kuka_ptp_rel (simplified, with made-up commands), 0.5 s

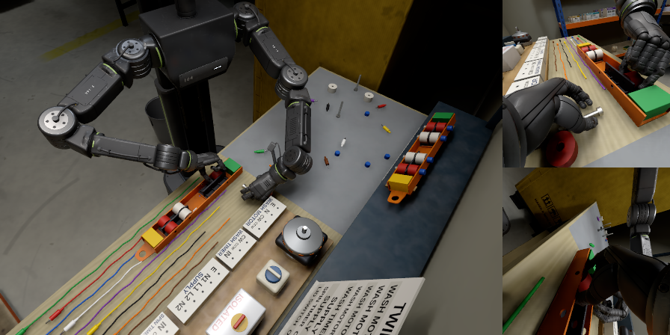R joints 74 69 -94 119 113 -34 -85, 434 -147 891, 41 25 -88, -27 95 14, 31, tips 13 9 105, 12 69 105, 5 37 62, -8 33 55, -18 32 50. L joints 75 3 -86 42 126 -69 -37, 531 -91 875, -53 -15 -84, -27 96 0, 23, tips 13 -22 104, 20 -57 105, 5 -60 104, -9 -34 55, -19 -33 49. Torso joints 692. Base. Camera 1012 -421 1748, -50 35 -79, 57 82 1

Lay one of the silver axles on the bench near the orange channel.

R: PTP_REL {A1 0.04, A2 0.04, A3 -0.03, A4 0.13, A5 -0.14, A6 0.05, A7 0.14}
R: GRIP(31.2)
R: SET_index({index_x 0.9, index_y 0.1, index_z -0.9})
L: PTP_REL {A1 2.25, A2 1.63, A3 1.05, A4 3.80, A5 -0.47, A6 -0.64, A7 3.57}
L: GRIP(22.3)
L: SET_middle({middle_x 0.2, middle_y 6.4, middle_z -1.3})
L: SET_little({little_x 0.3, little_y 0.1, little_z 1.2})
